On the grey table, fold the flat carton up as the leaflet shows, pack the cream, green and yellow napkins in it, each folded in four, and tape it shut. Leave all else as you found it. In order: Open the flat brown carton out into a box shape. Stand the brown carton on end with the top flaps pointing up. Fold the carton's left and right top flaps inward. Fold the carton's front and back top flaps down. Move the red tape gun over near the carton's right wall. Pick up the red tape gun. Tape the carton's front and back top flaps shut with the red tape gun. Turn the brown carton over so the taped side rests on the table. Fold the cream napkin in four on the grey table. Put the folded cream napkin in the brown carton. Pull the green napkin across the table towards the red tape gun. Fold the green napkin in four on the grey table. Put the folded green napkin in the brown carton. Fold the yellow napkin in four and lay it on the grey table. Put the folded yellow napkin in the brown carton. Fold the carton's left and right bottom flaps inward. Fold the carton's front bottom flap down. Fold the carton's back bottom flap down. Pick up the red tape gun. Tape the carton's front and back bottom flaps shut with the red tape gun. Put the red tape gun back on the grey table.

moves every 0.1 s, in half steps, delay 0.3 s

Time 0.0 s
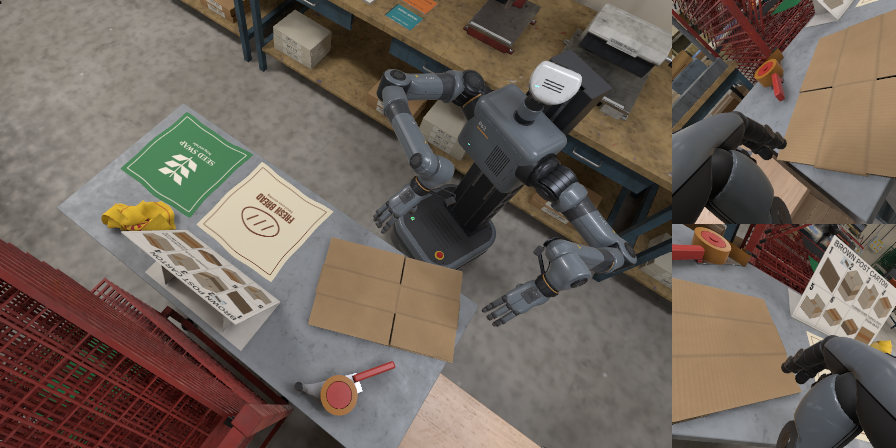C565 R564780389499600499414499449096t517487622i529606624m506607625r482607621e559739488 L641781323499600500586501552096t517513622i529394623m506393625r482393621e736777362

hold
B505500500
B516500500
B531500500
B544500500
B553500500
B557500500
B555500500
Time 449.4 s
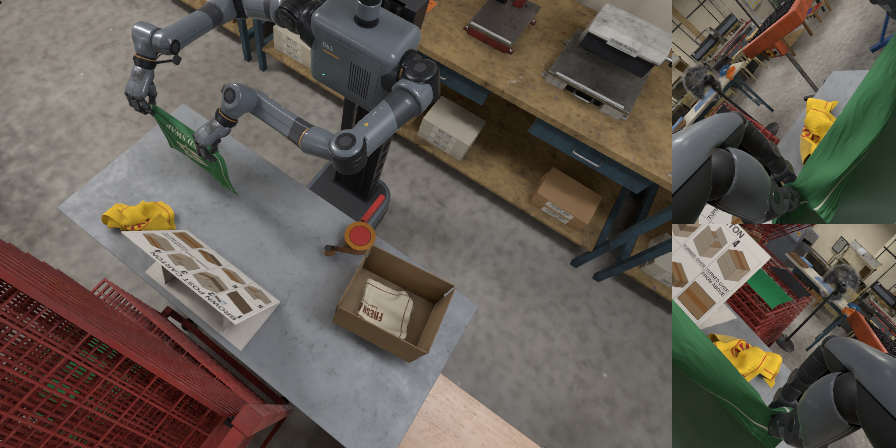C565 R364757468493599489463487408000t516536624i524549624m506549625r487548621e429729564 L417757430493599490584512552000t517461624i524446625m506448626r487452621e522707399

R527486443496500502500 L527486443497500501500e542490471
R528490442 L528490442497500501500e546492471
R530494443496498502500 L531494441497500501500e548494472
R533498442 L531496441499500502500e546498476
R533500442 L533500442499500502500e544498479
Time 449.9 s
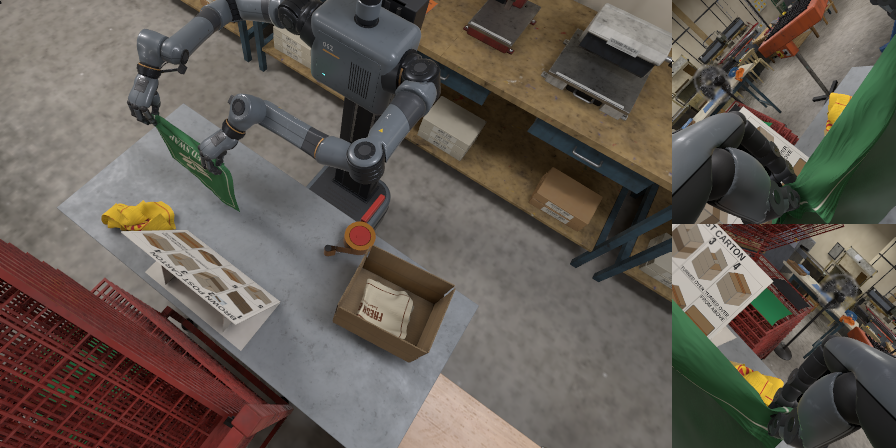C565 R371752453491599487463485409000t516536624i524549624m506549625r487548621e424729558 L425752415491599487584515552000t517461624i524446625m506448626r487452621e533704391

R531500441499500502500 L533500442
R533504442 L533502442497500501500
R533504442 L533500442
R533502442497500501500 L533500442
R534500443 L534500443
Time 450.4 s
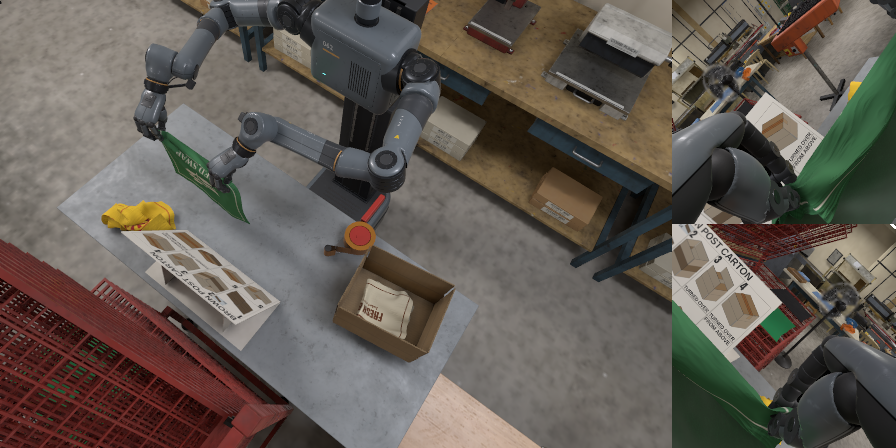C565 R380751437490598485463483409000t516536624i524549624m506549625r487548621e420730548 L433752399489598486584517552000t517461624i524446625m506448626r487452621e546704385

R534500443 L534498443499500502500e547490489
R534502443499500502500 L535500442
R534502443 L535500442497500501500
R536502445499500502500 L536500445
R536502445 L537500446
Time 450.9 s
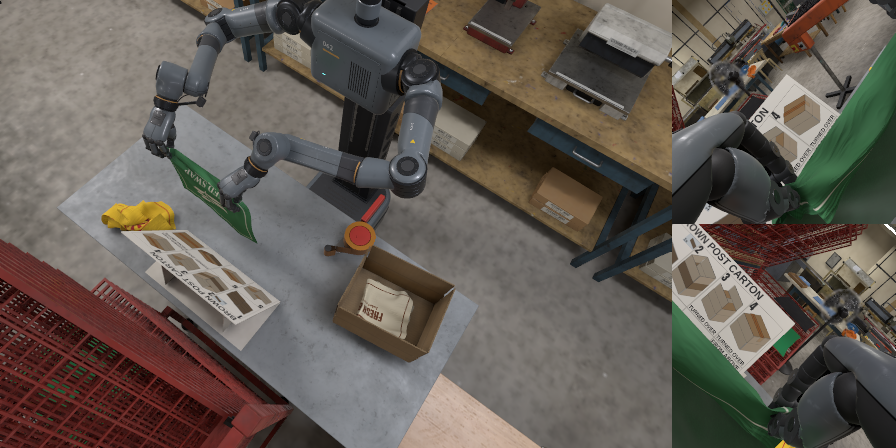C565 R388751423489598484463481409000t516536624i524549624m506549625r487548621e418734538 L441752385489598485584518551000t517461624i524446625m506448626r487452621e556703382

R537504446 L537502446
R537504446 L536504445e537490499
R534508451 L534506448e533488498
R528510459 L528508459
R520510470 L522508472
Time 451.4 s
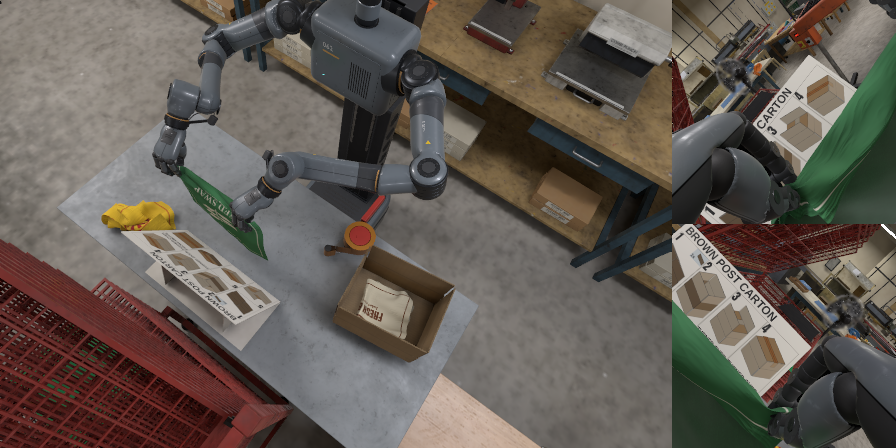C565 R399752407488598483463480409000t516536624i524549624m506549625r487548621e417738521 L452752369488598484584519551000t517461624i524446625m506448626r487452621e570701381

R514506480 L516504480
R511508488 L511506488
hold
hold
hold
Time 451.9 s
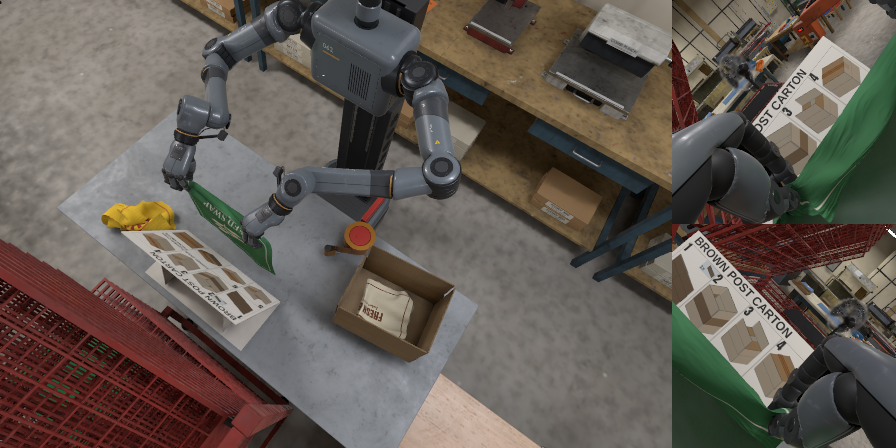C565 R405754398488598483463480409000t516536624i524549624m506549625r487548621e418741513 L458754360488598484584519551000t517461624i524446625m506448626r487452621e575701381

hold
hold
hold
hold
hold
